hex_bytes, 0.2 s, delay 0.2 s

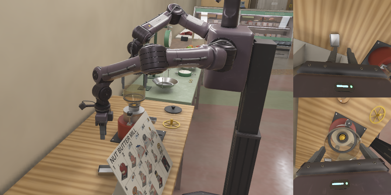R -51 468 1342, -1 100 0, 97 1 25, 110. L -177 605 1046, 0 100 0, 1 0 100, 30. Base. Camera 780, 1 37 93, 100 -3 0

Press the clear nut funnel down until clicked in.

7F97F47B1800800800000800800800800800800B91800800800
